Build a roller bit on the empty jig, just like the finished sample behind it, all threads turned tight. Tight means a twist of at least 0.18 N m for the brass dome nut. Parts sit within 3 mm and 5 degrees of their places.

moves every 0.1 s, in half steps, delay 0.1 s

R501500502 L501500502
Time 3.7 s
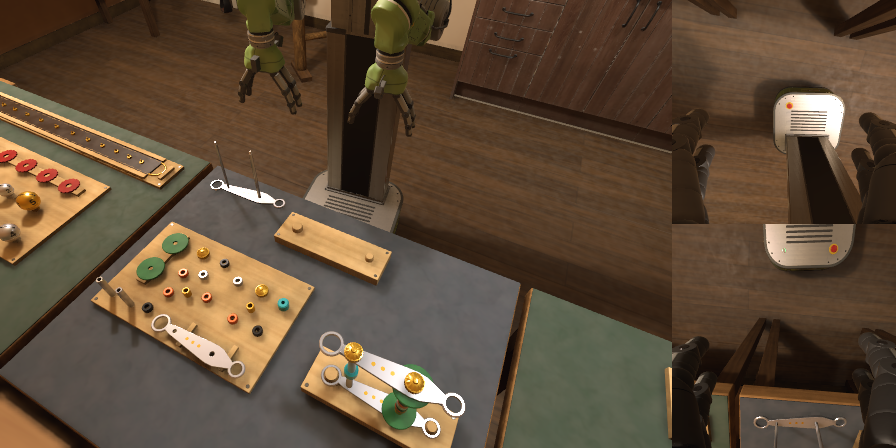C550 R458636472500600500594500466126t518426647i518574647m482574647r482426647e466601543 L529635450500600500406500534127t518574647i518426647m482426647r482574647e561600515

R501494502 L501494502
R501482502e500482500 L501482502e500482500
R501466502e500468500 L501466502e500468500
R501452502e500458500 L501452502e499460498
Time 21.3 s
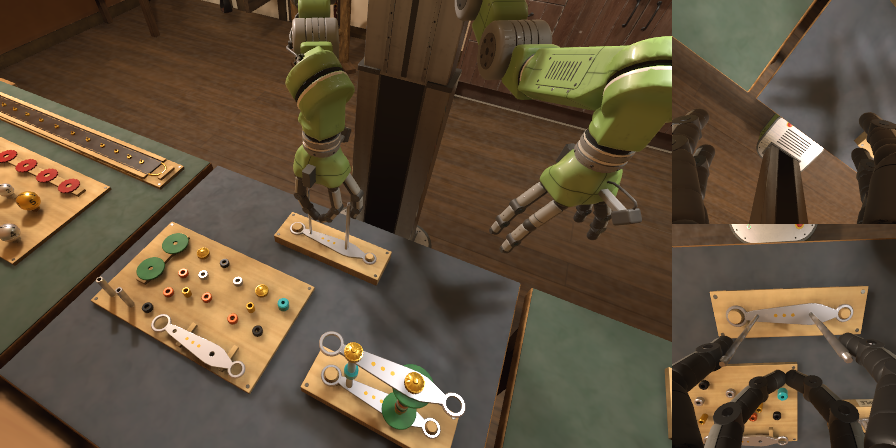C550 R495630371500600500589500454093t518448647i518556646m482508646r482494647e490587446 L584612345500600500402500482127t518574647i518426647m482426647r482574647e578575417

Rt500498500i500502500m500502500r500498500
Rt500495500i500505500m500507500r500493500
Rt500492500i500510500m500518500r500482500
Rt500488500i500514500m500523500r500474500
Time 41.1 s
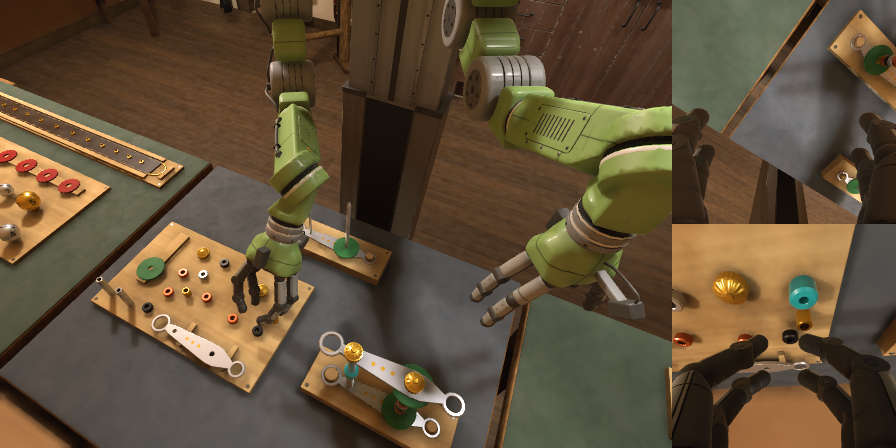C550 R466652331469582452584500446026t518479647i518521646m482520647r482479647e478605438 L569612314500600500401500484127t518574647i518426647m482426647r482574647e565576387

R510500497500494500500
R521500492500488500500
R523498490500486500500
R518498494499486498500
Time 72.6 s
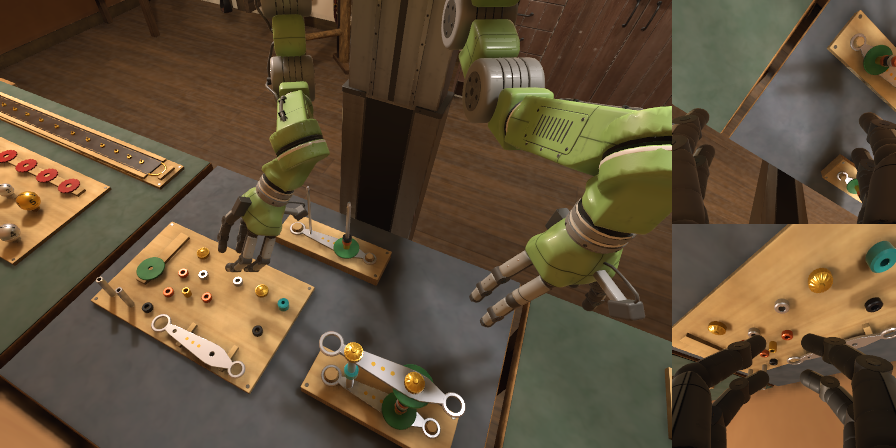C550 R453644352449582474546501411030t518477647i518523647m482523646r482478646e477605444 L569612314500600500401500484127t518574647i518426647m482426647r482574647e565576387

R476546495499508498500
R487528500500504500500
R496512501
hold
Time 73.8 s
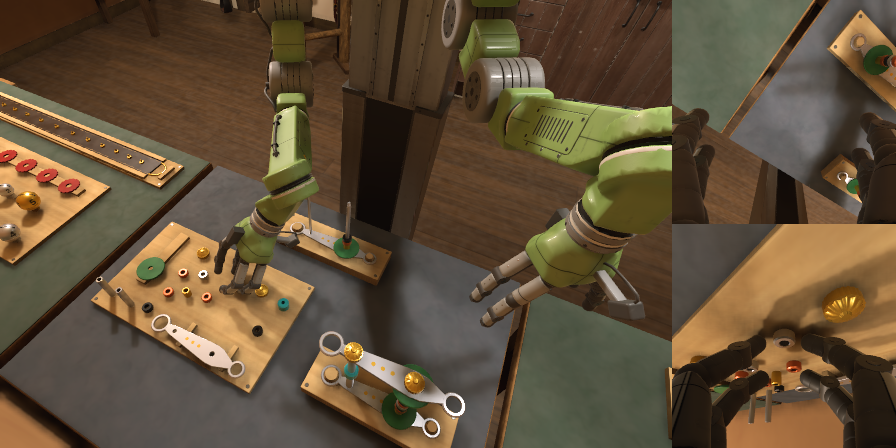C550 R449659350447582477541500409030t518477647i518523647m482523646r482478646e477607442 L569612314500600500401500484127t518574647i518426647m482426647r482574647e565576387

Rt500503500i500497500m500498500r500502500
Rt500505500i500495500m500496500r500504500
Rt500505500
Rt500506500i500495500m500496500r500504500
Rt500505500i500495500m500496500r500504500
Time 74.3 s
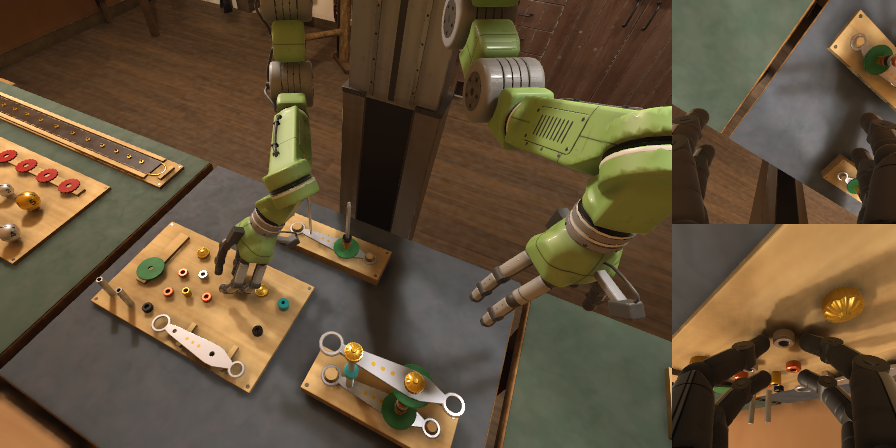C550 R449659350447582476541500409022t518482647i518520647m482519646r482481646e477607442 L569612314500600500401500484127t518574647i518426647m482426647r482574647e565576387

Rt500506500i500495500m500496500r500504500
Rt500506500i500494500m500496501r500504501
Rt500500499i500499499m500496500r500504500
Ri500499499m500495500r500505500
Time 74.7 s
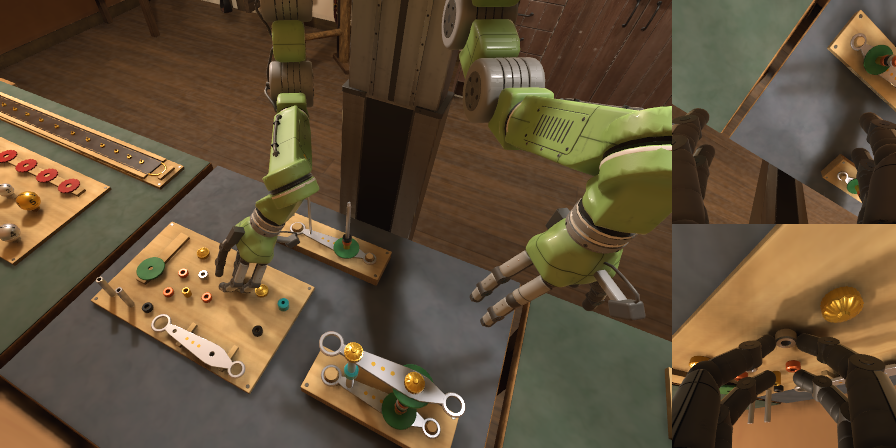C550 R449659350447582476541500409017t518486647i518519647m482515647r482485646e477607442 L569612314500600500401500484127t518574647i518426647m482426647r482574647e565576387

Rm500494500r500505500
Rm500495500r500505500
Ri500499500m500495500r500505500
Rm500494500r500505500
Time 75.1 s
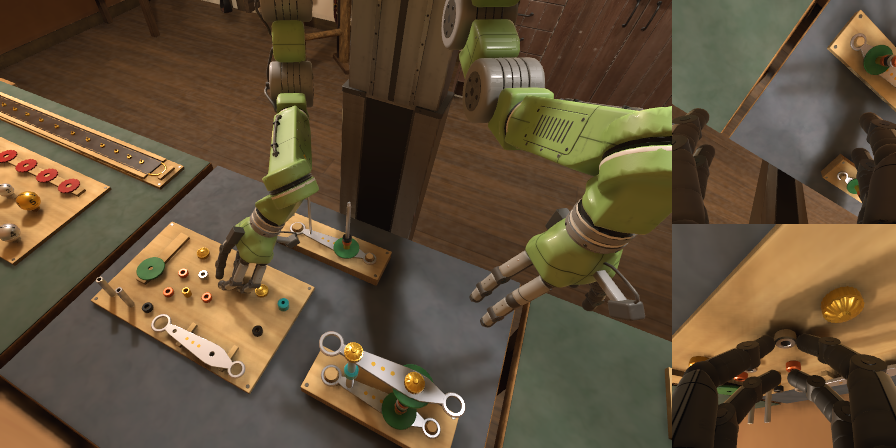C550 R449659350447582476541500409018t518485646i518519647m482510647r482490647e476607442 L569612314500600500401500484127t518574647i518426647m482426647r482574647e565576387

Rm500498499r500501499
Rt500504499i500493498m500494497r500505497
Rt500507498i500489496m500491495r500509495
hold
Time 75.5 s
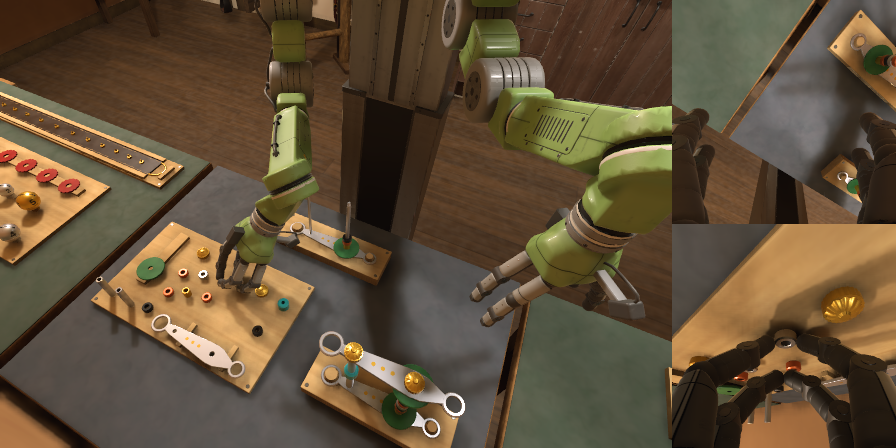C550 R449659350447582476541500409018t518485646i518519647m482506646r482493646e477607442 L569612314500600500401500484127t518574647i518426647m482426647r482574647e565576387

Ri500490497
hold
hold
R500484503
R504464505500498500500
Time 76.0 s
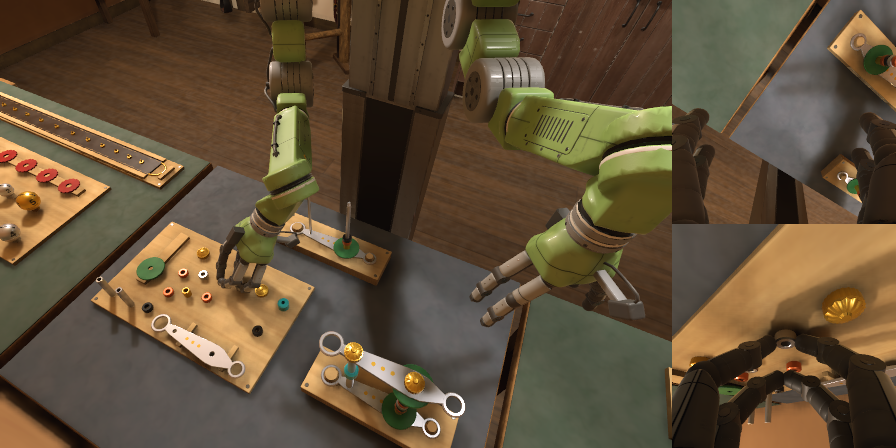C550 R449659350447582477541500409015t518486646i518517646m482506646r482494646e477607442 L569612314500600500401500484127t518574647i518426647m482426647r482574647e565576387

R519438508500490500500t500504498i500494498m500495498r500506498
R534418512500482500500t500503499i500496499m500497499r500503499
R545408516500478500500
R549408518500476500500i500495499m500496498r500505498
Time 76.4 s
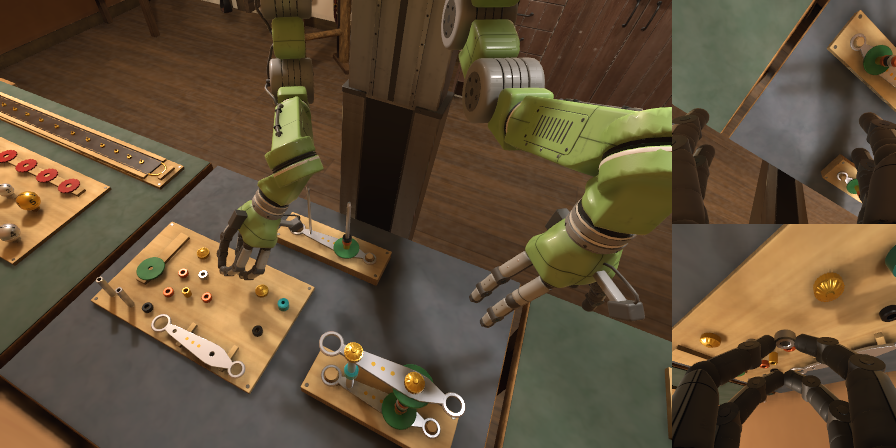C550 R453647351449582473547500412016t518486646i518517646m482506646r482493646e477606445 L569612314500600500401500484127t518574647i518426647m482426647r482574647e565576387

R553410520500476500500t500505498i500494498m500494497
R556410521500474500500i500493498m500493497r500507497
R561416521500472500500t500506498i500492498m500492497r500508497
R568424524500472500500t500506497i500490496m500492496r500509496
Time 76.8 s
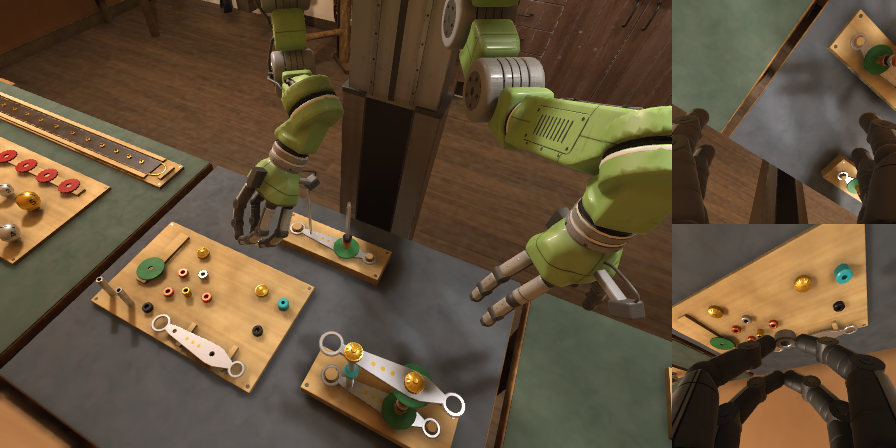C550 R465627355455582463563500422016t518486646i518518646m482506646r482493646e477603448 L569612314500600500401500484127t518574647i518426647m482426647r482574647e565576387

R579442528500472500500
R588460531500472500500t500507497m500491496
R595482533501474502500t500507498i500491497
R597496532503476500500
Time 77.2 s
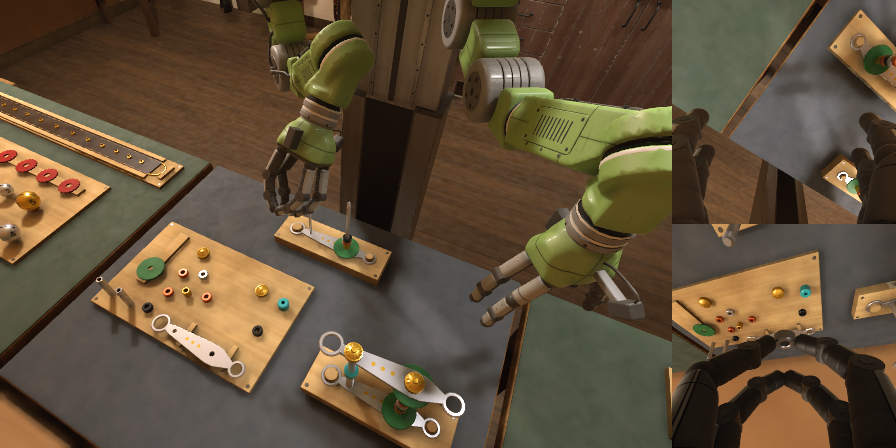C550 R482614360464581455578500437015t518486646i518517646m482505646r482494646e478601451 L569612314500600500401500484127t518574647i518426647m482426647r482574647e565576387

R589502531502478499500
R573504527500480497500
R553504520499486498500
R532502513500492500500
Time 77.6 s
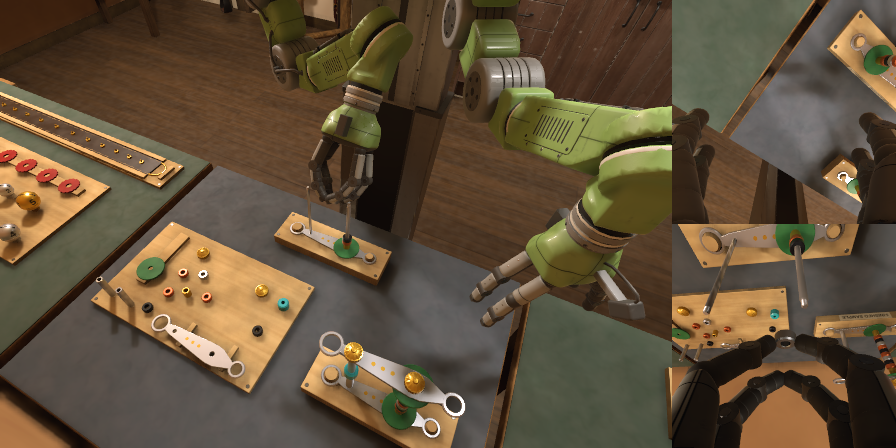C550 R501614366472582450587500451015t518486646i518517646m482505646r482494646e479600452 L569612314500600500401500484127t518574647i518426647m482426647r482574647e565576387

R513502508t500506498i500492498m500493497r500507497
R504500505t500504499i500496499m500496499r500504499
Rt500503499
R500498503499498498500
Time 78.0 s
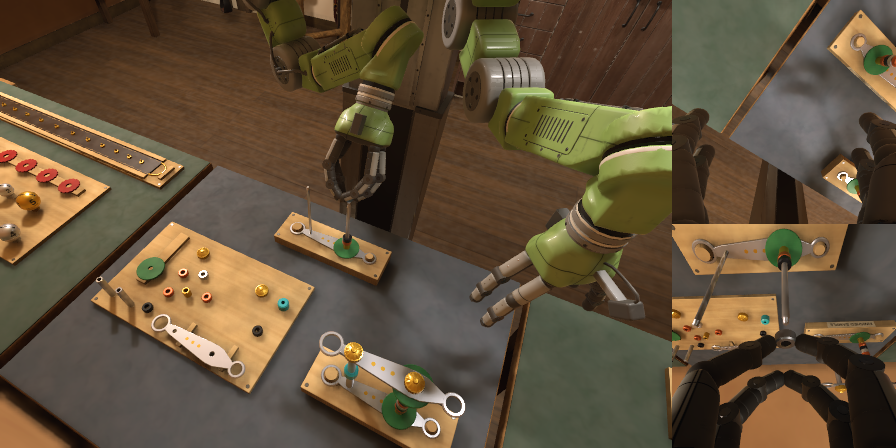C550 R505615368473582449589500454015t518487646i518518647m482506646r482494646e480600452 L569612314500600500401500484127t518574647i518426647m482426647r482574647e565576387

hold
R498500504500500500500
R498502504
R500510503
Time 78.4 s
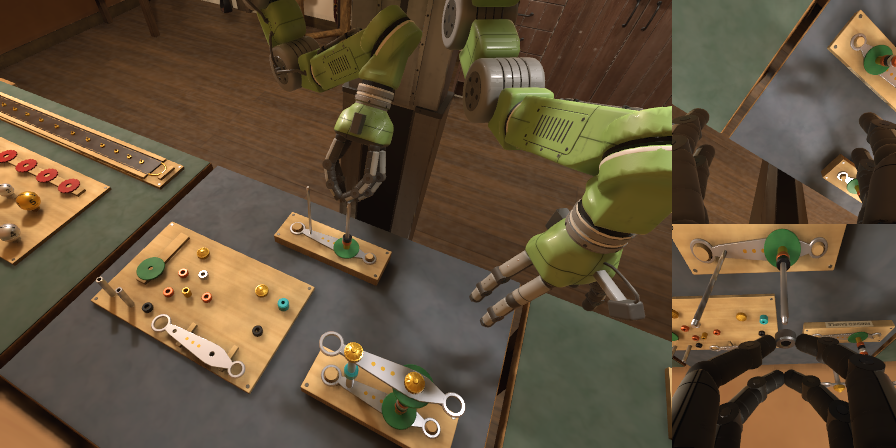C550 R505615368474582449589500455016t518486647i518518647m482506646r482493646e479601453 L569612314500600500401500484127t518574647i518426647m482426647r482574647e565576387

R500518503
R500522503
R500522503
R500528503
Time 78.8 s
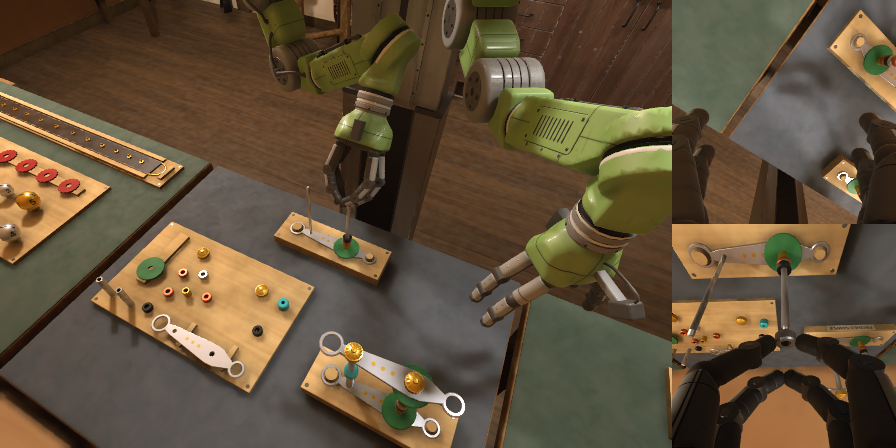C550 R505619368474582449589500455016t518486647i518518647m482506646r482493646e479602454 L569612314500600500401500484127t518574647i518426647m482426647r482574647e565576387

R500538503
R498558501
R498576501
R500576503
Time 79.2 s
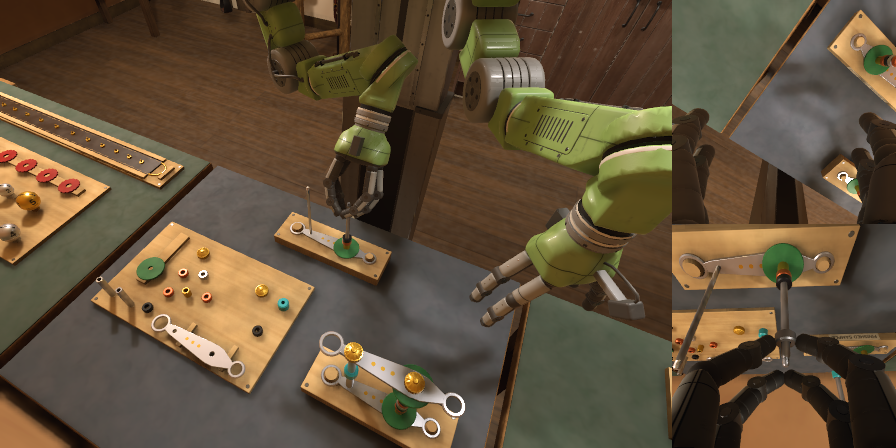C550 R505628367474582449589500454016t518486647i518518647m482506646r482493646e477604456 L569612314500600500401500484127t518574647i518426647m482426647r482574647e565576387

R500564503
R498546504t500505498i500493498m500494497r500506497
R500526503t500503499i500496499m500496499r500504499
R500512503t500501500i500499500m500499500r500501500
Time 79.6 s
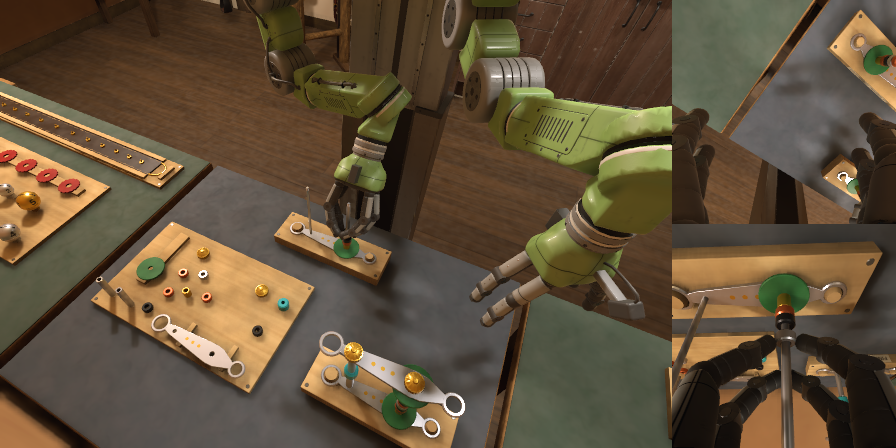C550 R505642367474582449589500454016t518486646i518518647m482506646r482493646e475607458 L569612314500600500401500484127t518574647i518426647m482426647r482574647e565576387

Rt500499500i500501500m500501500r500499500
Rt500498500i500501500m500501500r500499500
Rt500498500i500502500m500502500r500498500
Rt500497500i500503500m500503500r500497500
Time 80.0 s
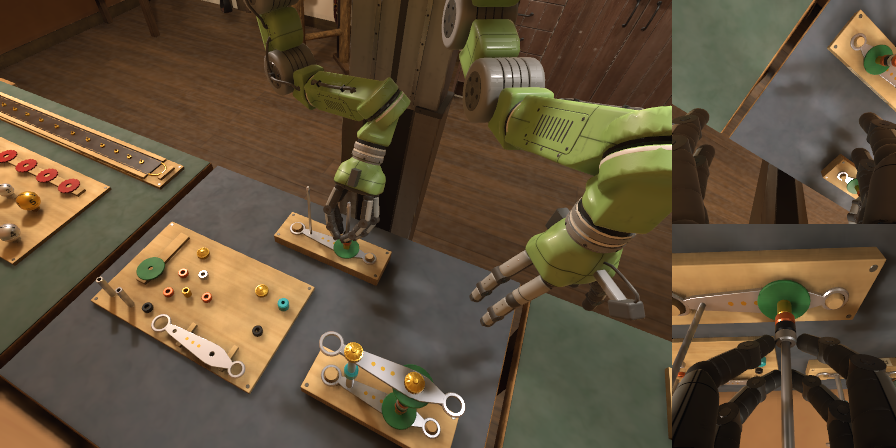C550 R505644368474582449589500455018t518485647i518519647m482507647r482492647e474607459 L569612314500600500401500484127t518574647i518426647m482426647r482574647e565576387

Rt500495500i500506500m500507500r500492500
Rt500492500i500508500m500515500r500486500
Rt500495500i500505500
Ri500501500
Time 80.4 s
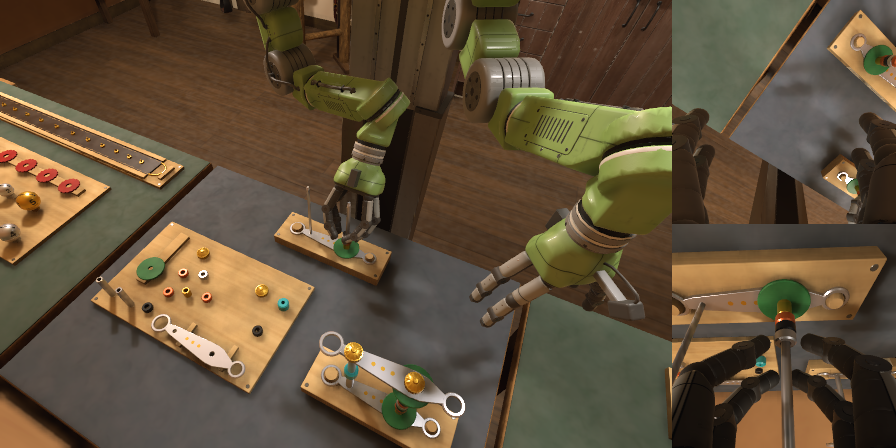C550 R505644367474582449589500455029t518479647i518524647m482514647r482485647e474607459 L569612314500600500401500484127t518574647i518426647m482426647r482574647e565576387

Ri500497500
hold
hold
hold
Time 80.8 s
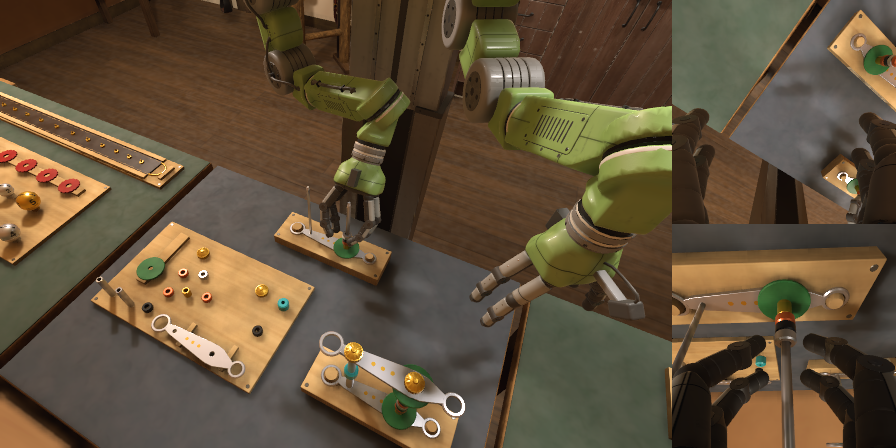C550 R505644367474582449589500455031t518477647i518524647m482523647r482477647e474607459 L569612314500600500401500484127t518574647i518426647m482426647r482574647e565576387

R500482503
R500460503500502500500
R500430503500504500500
R500408503500504500500
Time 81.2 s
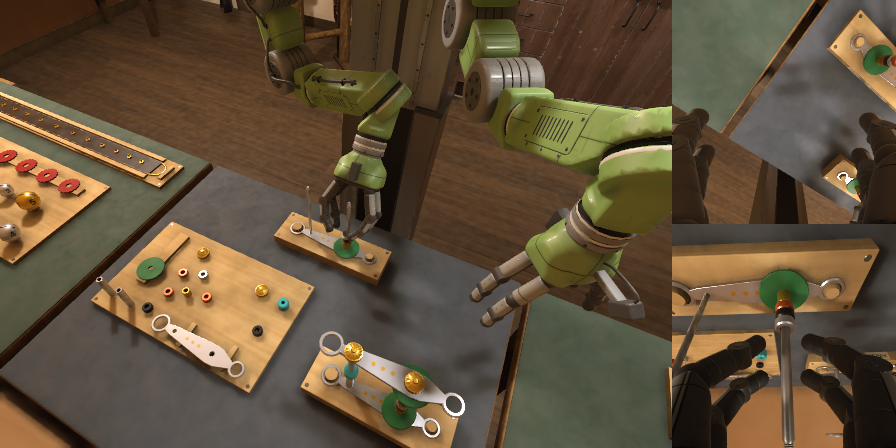C550 R505638368473582449589500454031t518477647i518523647m482523647r482477647e475606458 L569612314500600500401500484127t518574647i518426647m482426647r482574647e565576387

R500398503500506500500
R497398502
R486416498500504500500
R471440492501506502500
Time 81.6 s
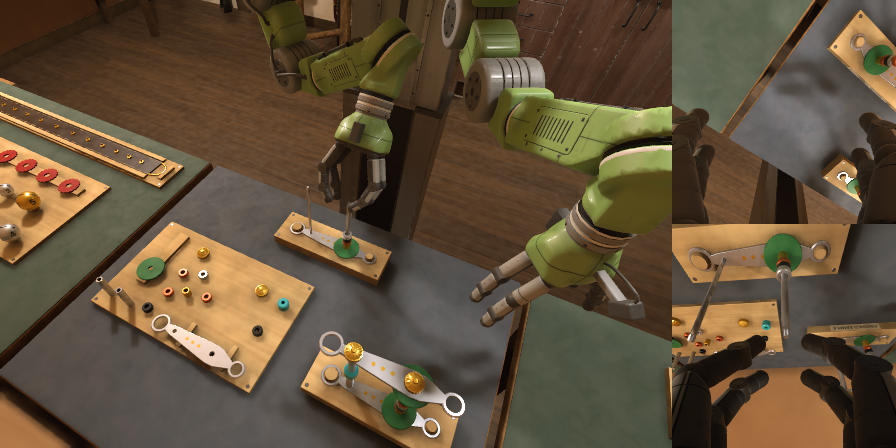C550 R505617367473582450587499451030t518477647i518523647m482523647r482477647e479602453 L569612314500600500401500484127t518574647i518426647m482426647r482574647e565576387

R443466481501506502500e500482493
R420486470498506501500e490494500
R403496465498506501500e490504500
R399500463498506501500e491504494
